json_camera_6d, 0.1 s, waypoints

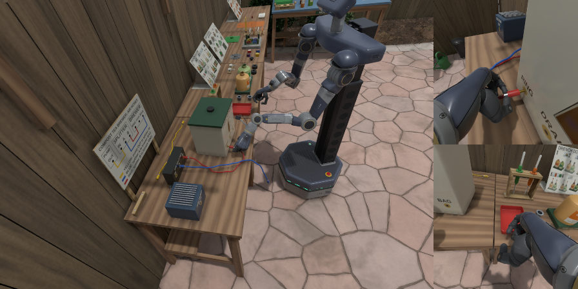R 299 -282 1579, -12 91 40, -83 -31 47, 15, tips 17 26 107, 17 68 108, 6 44 74, -10 40 66, -22 39 60. L 107 30 1405, -42 52 74, 26 -71 65, 1, tips 17 -33 108, 19 -52 109, 6 -46 62, -10 -44 55, -22 -42 50. Base. Camera 1868, -14 -70 -71
{"right": {"position": [0.299, -0.282, 1.579], "rotation": [-0.547, 0.277, -0.790, -0.829, -0.310, 0.465], "gripper": 0.015, "thumb": [0.017, 0.026, 0.107], "index": [0.017, 0.068, 0.108], "middle": [0.006, 0.044, 0.074], "ring": [-0.010, 0.040, 0.066], "little": [-0.022, 0.039, 0.060]}, "left": {"position": [0.107, 0.030, 1.405], "rotation": [-0.871, -0.464, -0.162, 0.260, -0.715, 0.649], "gripper": 0.001, "thumb": [0.017, -0.033, 0.108], "index": [0.019, -0.052, 0.109], "middle": [0.006, -0.046, 0.062], "ring": [-0.010, -0.044, 0.055], "little": [-0.022, -0.042, 0.050]}, "base": [0.000, 0.000, 0.000]}

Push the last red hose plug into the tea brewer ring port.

{"right": {"position": [0.299, -0.282, 1.580], "rotation": [-0.547, 0.275, -0.791, -0.829, -0.310, 0.466], "gripper": 0.015, "thumb": [0.018, 0.026, 0.107], "index": [0.017, 0.068, 0.108], "middle": [0.006, 0.044, 0.074], "ring": [-0.010, 0.040, 0.066], "little": [-0.021, 0.039, 0.060]}, "left": {"position": [0.104, 0.025, 1.406], "rotation": [-0.868, -0.473, -0.150, 0.275, -0.710, 0.649], "gripper": 0.000, "thumb": [0.020, -0.052, 0.096], "index": [0.024, -0.032, 0.093], "middle": [0.006, -0.045, 0.062], "ring": [-0.011, -0.044, 0.056], "little": [-0.021, -0.042, 0.051]}, "base": [0.000, 0.000, -0.001]}
